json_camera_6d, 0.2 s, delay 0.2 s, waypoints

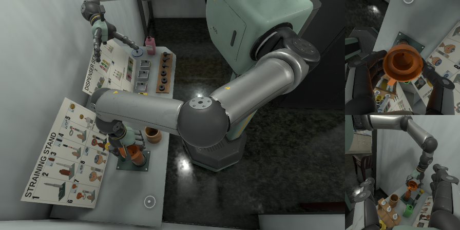R -206 -241 704, 54 78 -32, -79 35 -51, 126, tips 0 -75 145, 23 74 147, 0 74 147, -23 74 147. L -174 132 774, 7 49 87, -94 33 -11, 78, tips 0 49 145, 23 -42 147, 0 -47 147, -23 -43 147. Base. Camera 1794, -6 -47 -88
{"right": {"position": [-0.206, -0.241, 0.704], "rotation": [0.284, -0.527, -0.801, -0.790, 0.345, -0.507], "gripper": 0.126, "thumb": [0.000, -0.075, 0.145], "index": [0.023, 0.074, 0.147], "middle": [0.000, 0.074, 0.147], "ring": [-0.023, 0.074, 0.147]}, "left": {"position": [-0.174, 0.132, 0.774], "rotation": [0.339, 0.806, -0.484, -0.938, 0.329, -0.110], "gripper": 0.078, "thumb": [0.000, 0.049, 0.145], "index": [0.023, -0.042, 0.147], "middle": [0.000, -0.047, 0.147], "ring": [-0.023, -0.043, 0.147]}, "base": [0.000, 0.000, 0.000]}

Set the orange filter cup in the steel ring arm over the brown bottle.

{"right": {"position": [-0.205, -0.241, 0.704], "rotation": [0.285, -0.527, -0.800, -0.790, 0.344, -0.508], "gripper": 0.126, "thumb": [0.000, -0.075, 0.145], "index": [0.023, 0.074, 0.147], "middle": [0.000, 0.074, 0.147], "ring": [-0.023, 0.074, 0.147]}, "left": {"position": [-0.172, 0.123, 0.779], "rotation": [0.346, 0.809, -0.475, -0.936, 0.336, -0.110], "gripper": 0.064, "thumb": [0.000, 0.024, 0.142], "index": [0.023, -0.032, 0.146], "middle": [0.000, -0.028, 0.146], "ring": [-0.023, -0.031, 0.146]}, "base": [0.000, -0.001, 0.000]}
